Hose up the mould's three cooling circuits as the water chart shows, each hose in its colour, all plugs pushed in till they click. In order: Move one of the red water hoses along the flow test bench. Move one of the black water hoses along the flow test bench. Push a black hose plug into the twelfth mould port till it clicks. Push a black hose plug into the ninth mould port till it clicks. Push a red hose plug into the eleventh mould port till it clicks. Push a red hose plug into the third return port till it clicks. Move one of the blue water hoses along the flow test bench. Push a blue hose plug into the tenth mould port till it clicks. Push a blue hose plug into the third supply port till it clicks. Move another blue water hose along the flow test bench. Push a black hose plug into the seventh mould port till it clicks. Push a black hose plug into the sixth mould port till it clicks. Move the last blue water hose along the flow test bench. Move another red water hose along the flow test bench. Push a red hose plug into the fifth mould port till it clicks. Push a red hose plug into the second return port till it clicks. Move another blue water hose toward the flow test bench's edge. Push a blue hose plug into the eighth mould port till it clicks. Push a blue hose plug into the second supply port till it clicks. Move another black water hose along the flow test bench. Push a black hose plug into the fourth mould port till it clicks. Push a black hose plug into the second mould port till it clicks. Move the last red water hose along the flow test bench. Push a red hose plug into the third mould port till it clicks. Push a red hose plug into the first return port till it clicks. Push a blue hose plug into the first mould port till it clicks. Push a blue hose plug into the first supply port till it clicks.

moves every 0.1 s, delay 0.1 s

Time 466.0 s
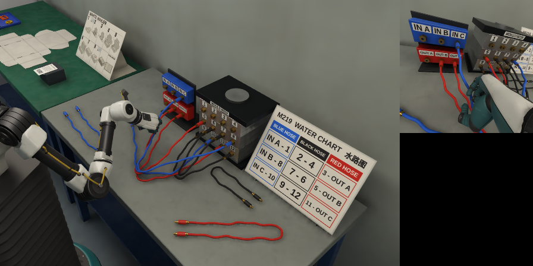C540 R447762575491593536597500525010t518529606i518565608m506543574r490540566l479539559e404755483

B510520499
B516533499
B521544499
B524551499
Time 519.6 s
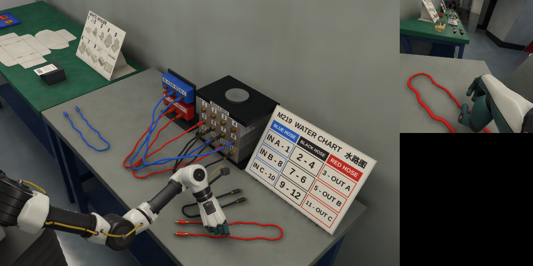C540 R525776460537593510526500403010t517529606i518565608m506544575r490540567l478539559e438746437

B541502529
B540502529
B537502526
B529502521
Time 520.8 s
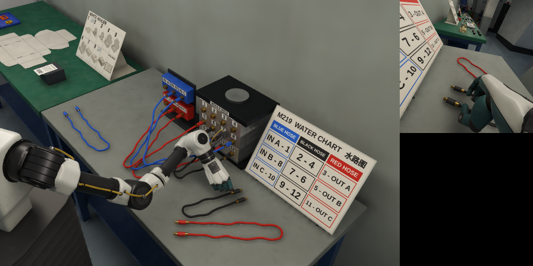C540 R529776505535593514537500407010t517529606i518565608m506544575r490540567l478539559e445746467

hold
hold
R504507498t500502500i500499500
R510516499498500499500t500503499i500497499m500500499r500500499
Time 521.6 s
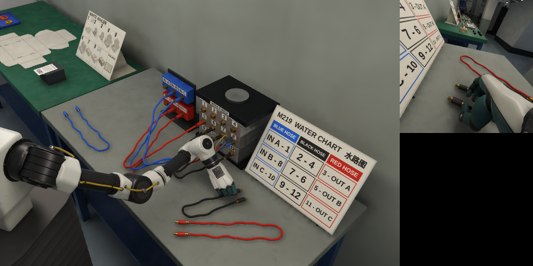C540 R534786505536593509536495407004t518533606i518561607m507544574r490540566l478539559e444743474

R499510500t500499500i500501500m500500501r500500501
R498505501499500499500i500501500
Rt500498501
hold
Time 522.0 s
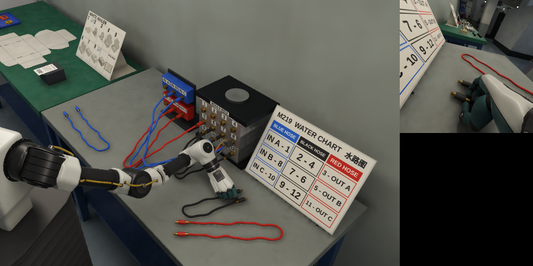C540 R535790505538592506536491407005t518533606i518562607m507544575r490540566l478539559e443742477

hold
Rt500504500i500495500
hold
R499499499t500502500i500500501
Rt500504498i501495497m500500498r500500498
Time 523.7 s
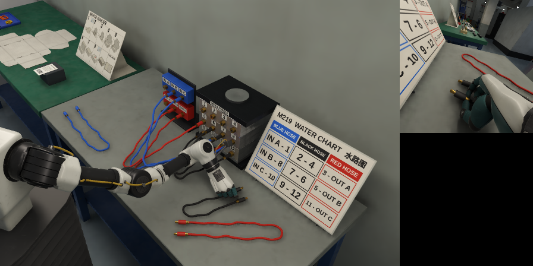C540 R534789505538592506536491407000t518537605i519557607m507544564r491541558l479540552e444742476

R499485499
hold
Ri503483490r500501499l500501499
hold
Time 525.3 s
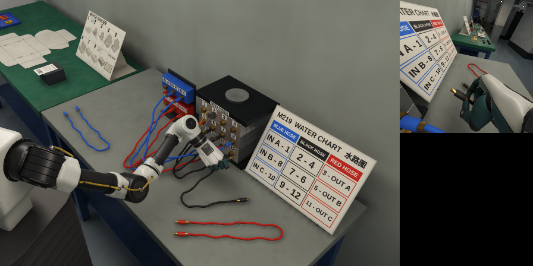C540 R523760522540589523555497417000t518537605i519557607m507545563r490542556l478542551e440746475

R489472528504491498500
R495479526504493499500
R501489520502495499500
R504497513
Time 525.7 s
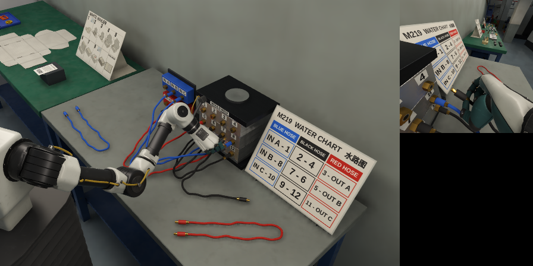C540 R520750534539586533565500424000t518537605i519557607m507545563r490542556l478542551e438743482

R504500507501499500500
R502499503
hold
R499498500
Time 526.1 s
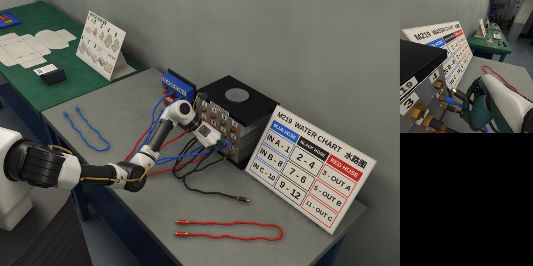C540 R522750537538586534566501425000t518537605i519557607m507545563r490542556l478542551e438741483

hold
hold
hold
R503500503499500501500
R507502506
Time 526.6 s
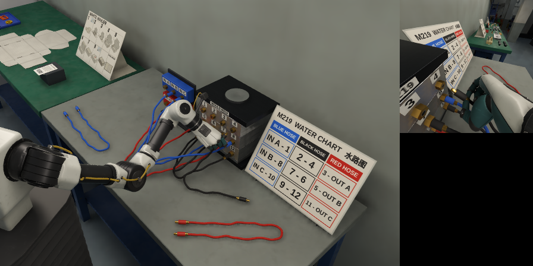C540 R522751538538586534566500425000t518537605i519557607m507545563r490542556l478542551e438741484

R508500507499500501500
R505497505
R502496502
hold
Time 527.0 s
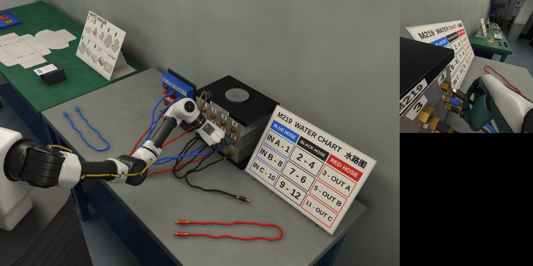C540 R525751540537587533566500425000t518537605i519557607m507545563r490542556l478542551e439737487

R499497499500500500500
hold
hold
hold
R500497500
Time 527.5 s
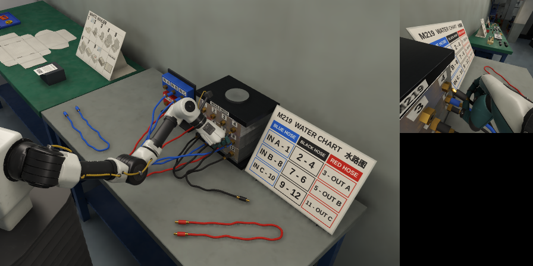C540 R525751540537587533566501425000t518537605i519557607m507545563r490542556l478542551e439737487

R501497500
R502496501
R502496502
R502496502
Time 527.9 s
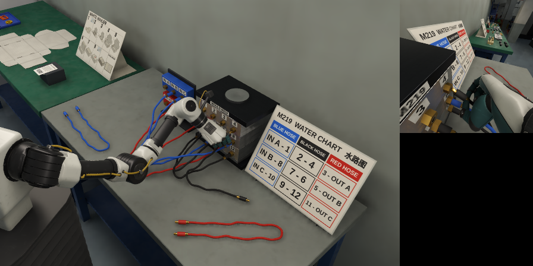C540 R527751541537587533566501425000t518537605i519557607m507545563r490542556l478542551e440736488

R501497502
R502497502
R501496502
R500493501
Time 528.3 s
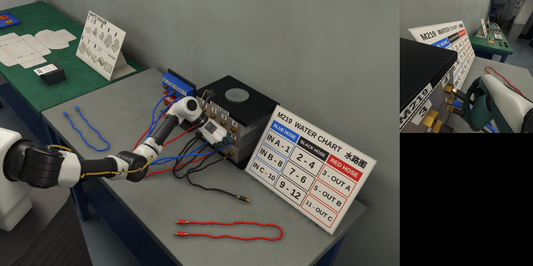C540 R527751541537587533566501425000t517537605i519557607m507545563r490542556l478542551e440735489

R499489500
R499486499
R499484500
R500484501
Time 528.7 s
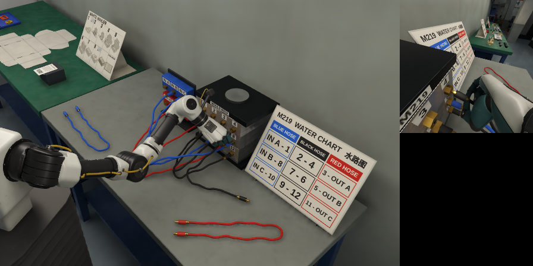C540 R526748541537587533566501425000t516538605i518557608m507545563r490542556l478542551e440734489

R501485502
R501488502
hold
Rt504517490i504482488r500501500
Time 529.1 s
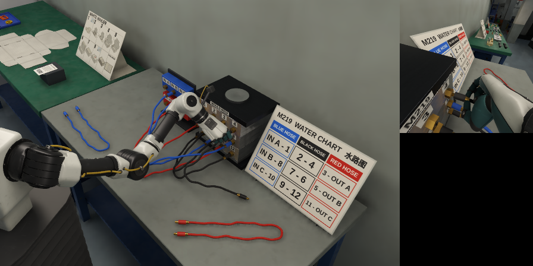C540 R527746541536587532566501425000t515538605i518557609m507545563r490542556l478542551e440733490

hold
hold
R499493502
R499492504
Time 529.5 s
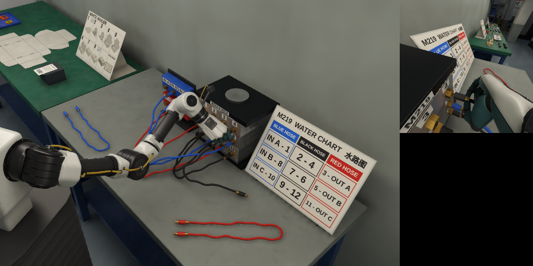C540 R527746541536587532566501425000t515538605i518558609m507545563r490543556l478542550e440733490

R500492506
R501492508
R503493510
R504493511
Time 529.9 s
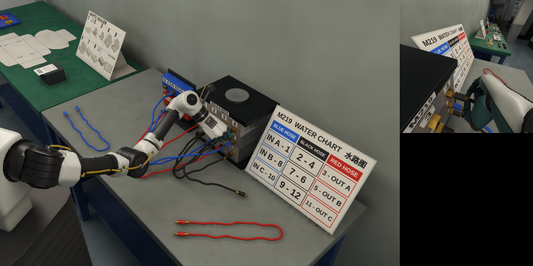C540 R527745542536587532565500424000t515539605i518558609m507545563r490543556l478542550e440731492

R505494512
R504494512
hold
hold
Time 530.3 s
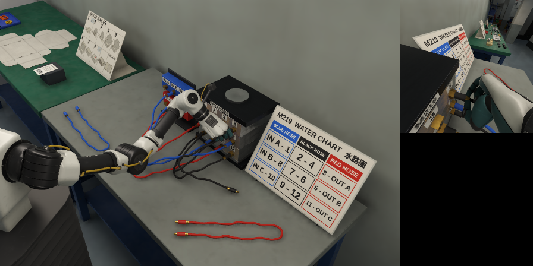C540 R527745543537588532565500424000t515540605i518559609m507545563r490543556l478542550e440729493

R503494507
R501494503
R501494502
hold
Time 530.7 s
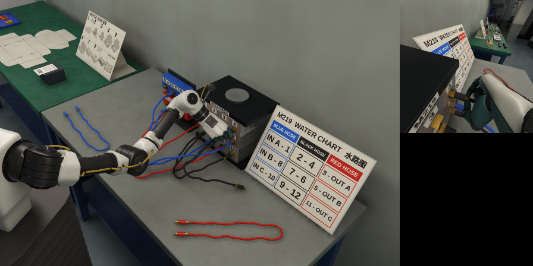C540 R527745543537587532565501424000t515539605i518559609m507545563r490543556l478542550e440731492

R501494504
hold
hold
hold
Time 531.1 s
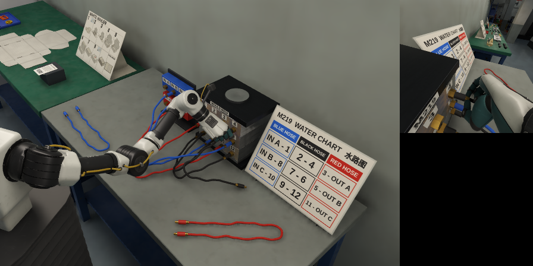C540 R527745542537587532565500424000t515539605i518559609m507545563r490543556l478542550e440731492

hold
R500496502t504515491i504481487l500500501
R499497500t504507496i503489492m500499504r500499502l501499503
R498497499t502496502i500500497m500499509r500498506l501498506
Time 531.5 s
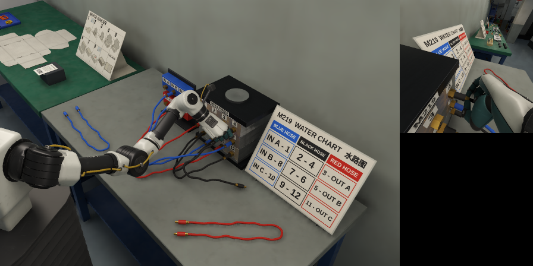C540 R527745542537587532565501424000t516539605i519559609m507545564r490543557l478542552e440731491

R498494499t501490502i499506498m499501508r500498508
R496483496t501489503m499500506
R494473489501501501500i499505500m500499504r500499504l500500502
R498472474502504505500t500498499i499502500r500500502
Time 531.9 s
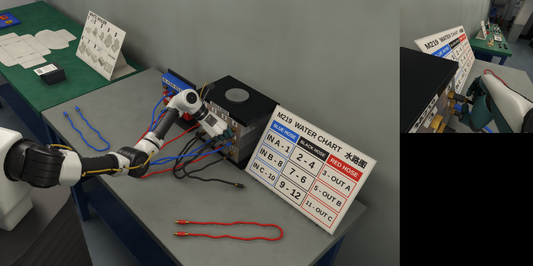C540 R526740541537587533565501424011t518528608i518565607m506544573r490541565l479540557e441731490

R505479462503507509500t500501499i499500500r500500501l500500502
R512488454503510512500i500499500
R515497452504511513500
R515508455505511513500l500499501
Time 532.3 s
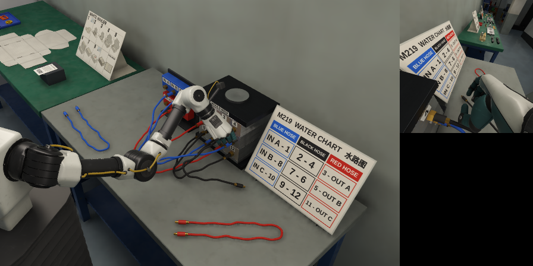C540 R530735523528590534554515417010t518529607i518565608m506543574r490541566l478540559e451728481

R513520460506511513500
R509532469506510513500
R507541476507510512500l501500500
R505547484507509511500
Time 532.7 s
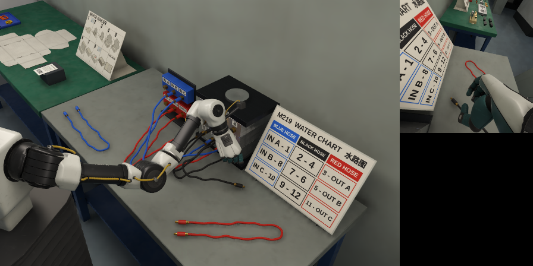C540 R535749510516591539537531412009t518530607i518565608m506543574r490541566l478539560e458729468

R503548488507508509500
R502544493506506507500
R502539496505505506500
R501528500
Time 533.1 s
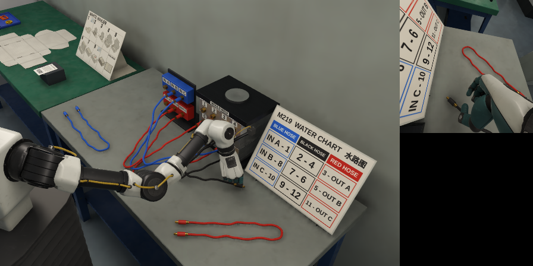C540 R537768507510588546524543413009t518530607i518565608m506543574r490541566l479539559e458731463

R500518502501501501500
R499510503
R499505501
hold
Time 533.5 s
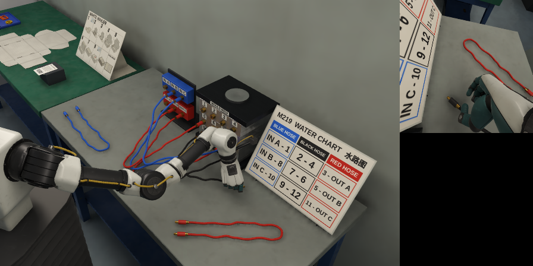C540 R537774508509588547522544413009t518530607i518565608m506543574r490541566l479539559e457731465

R498498499
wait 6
R498497499
hold
hold
hold
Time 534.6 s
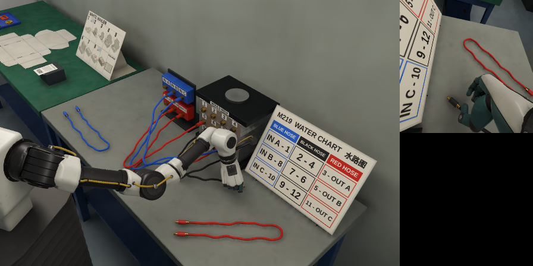C540 R537774508509588547522544413009t518530607i518565608m506543574r490541566l479539559e457732465

R496509506
R495520512
R495525516
R498521513
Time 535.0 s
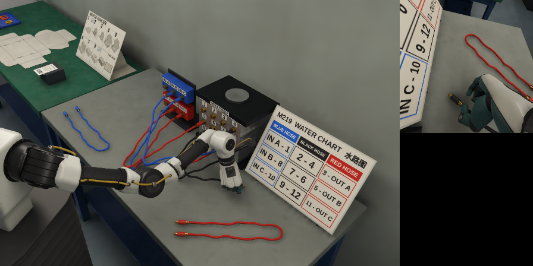C540 R536782512509588547522544413009t518530607i518565608m506543574r490541566l479539559e455732471

R499516509
R499510505
R499503502
R498499500
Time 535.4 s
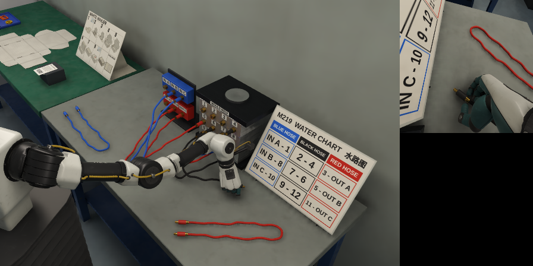C540 R537787515509588547522544413009t518530607i518565608m506543574r490541566l479539559e454729477

hold
hold
hold
hold
Rt500505500i501495500
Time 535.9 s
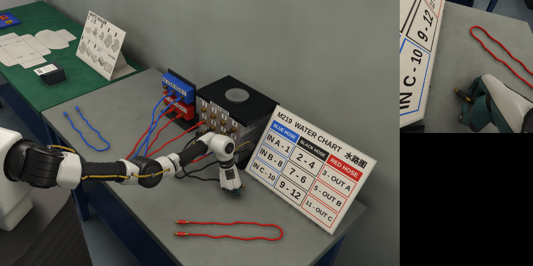C540 R537787515509588547522544413009t518530607i518565608m506543574r490541566l479539559e454729477

hold
Ri501495500
Rt500499500i499500500
Rt501503497i501495497m500500499r500500499l500500499
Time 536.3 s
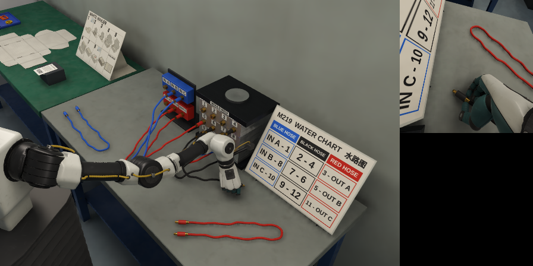C540 R536787515509588547522544413004t517533607i518561608m506543574r490541566l479539559e454729477

Rt501511493i502488493m500500497r500500497l500500497
Rt502516490i504484490
Rt502517492i504484491m500500497r500500497l501500497
Rm500500497r500500497
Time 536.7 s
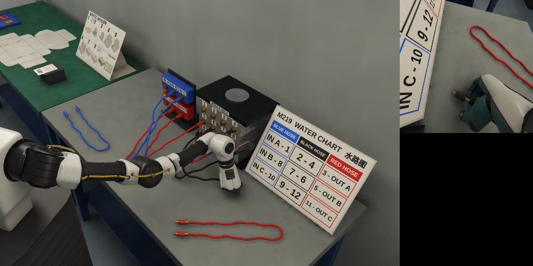C540 R536787515509588547522544413001t518535605i518558606m506543572r490540563l479539557e454729477

Rt501513494i503487494m500500497r500500497l501501498
Rt500508496i501492496m500500497r500500497l500500498
Rt500506497i501493497m500500497l500500498
Rm500500497r500501497l500500498
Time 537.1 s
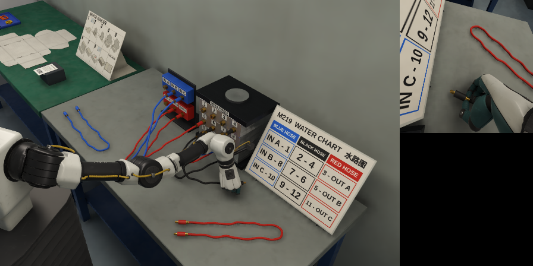C540 R536787515509588547522544413000t518536605i519556607m507544568r490540559l479540554e454729477

Rt500507497m500500497l500501498
R498496499
R498492499m500501498r499501499l500501499
R498488499
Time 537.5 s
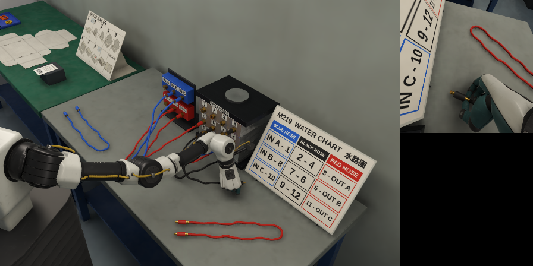C540 R536787515509588547522544413000t518536606i519557607m507544565r490541557l479541552e454729477

R498484498
R498485498m500501499r500501499l500501499
R498490498
hold
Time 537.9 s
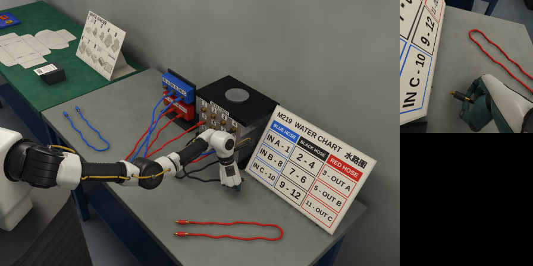C540 R536782515509588547522544413000t518536606i519556607m507545563r490542556l478542551e454729475

hold
hold
R496490498
R494481497
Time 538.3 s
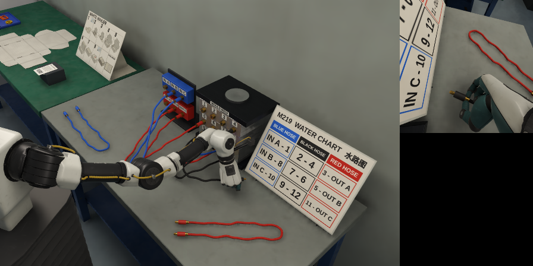C540 R536781515509588547522544413000t518536606i519556607m507545563r490543556l478542551e454730474

R492468498500499499500
R490458501499498498500
R490450504497497496500t500509496i501491496
R489448507495496495500t501511495i502490495
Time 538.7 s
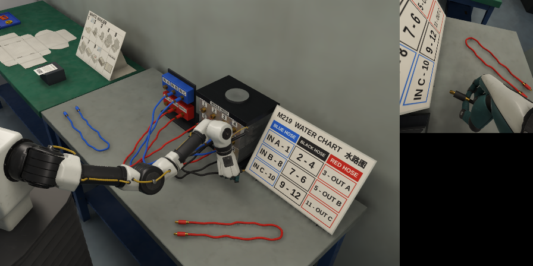C540 R533765515511589545526541413000t518536606i519556607m507545563r490543556l478542551e455731471

R487448512495495494500t501512494i503488494
R484450517494494492500t501514492i503486492
R477458524494492491500t501516491i503485491
R471467531494492490500t502518490i504484490
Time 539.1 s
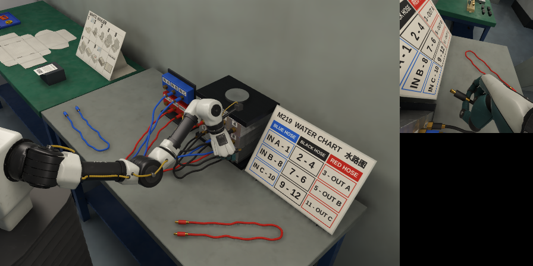C540 R527746522517591539537530412000t518536606i519556607m507545563r490543556l478542551e452728480

R467479537494491489500
R465488540494491488500
R464496540495491488500
R463500541496491489500
